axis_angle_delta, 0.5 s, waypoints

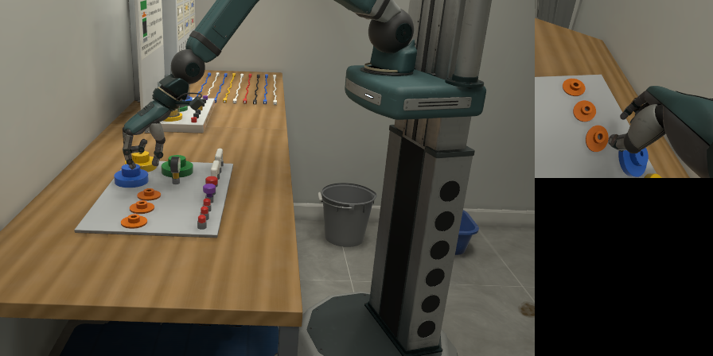R 706 118 93, 0 0 -100, 99 16 0, 21, tips 15 22 124, 15 72 125, 6 43 74. Base. Camera 757 1298 518, -26 -89 -37, -96 27 3

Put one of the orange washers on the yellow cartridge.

position: 1.3 6.8 -3.9; rotation: 0.01 0.00 1.00 5.3; gripper: 2.1; thumb: 0.0 0.0 0.0; index: 0.0 0.0 0.0; middle: 0.0 0.0 0.0
